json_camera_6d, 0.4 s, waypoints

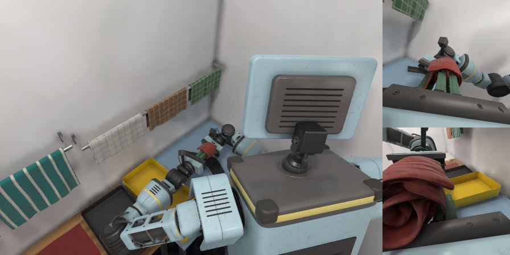R 35 154 1171, -74 62 -28, -65 -54 53, 3. L 72 110 1120, 65 -51 56, 75 30 -60, 4. Base. Camera 1099, 2 -72 -70
{"right": {"position": [0.035, 0.154, 1.171], "rotation": [-0.176, -0.570, -0.803, -0.651, -0.544, 0.529], "gripper": 0.003}, "left": {"position": [0.072, 0.110, 1.120], "rotation": [-0.141, -0.805, -0.576, 0.746, 0.296, -0.596], "gripper": 0.004}, "base": [0.000, 0.000, 0.000]}

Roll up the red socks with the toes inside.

{"right": {"position": [0.035, 0.154, 1.171], "rotation": [-0.177, -0.571, -0.802, -0.651, -0.543, 0.531], "gripper": 0.006}, "left": {"position": [0.072, 0.110, 1.120], "rotation": [0.088, -0.676, -0.732, 0.752, 0.527, -0.396], "gripper": 0.004}, "base": [0.000, 0.000, 0.000]}
